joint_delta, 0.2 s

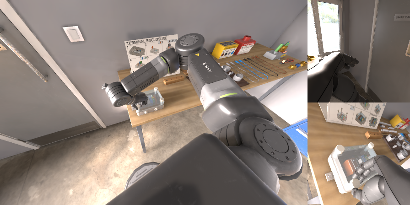R joints 97 27 -111 115 71 -104 152, 404 -158 86, 0 0 -100, 44 -90 0, 16, tips 13 29 124, 26 60 126, 6 59 126, -10 43 56, -22 42 51. L joints 77 122 -30 139 76 -71 102, 294 444 448, 74 -9 -66, -40 -86 -33, 96, tips 15 12 123, 21 -106 124, 4 -106 125, -13 -107 122, -28 -104 102. Torso joints 346. Base. Head -32 50. Camera 59 -40 553, 53 -34 -78, -54 -84 1

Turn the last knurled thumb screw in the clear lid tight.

R530465471452589508591485t507523492i496484494m499489495r500499500l501499500 L499499503498502499499500 T499 B500500500
